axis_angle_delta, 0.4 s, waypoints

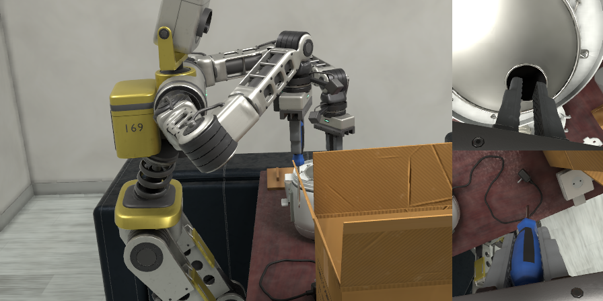R 298 -329 364, 0 0 -100, -33 -94 0, 24. L 443 22 199, 0 0 -100, -52 86 0, 14. Base. Camera 128 -1618 817, 1 94 -33, 100 -4 -7

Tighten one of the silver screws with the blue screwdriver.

right position: 0.0 0.0 0.0; gripper: 0.0
left position: -1.9 -0.4 0.7; rotation: 0.00 0.00 1.00 33.4
base: 0.0 0.0 0.0
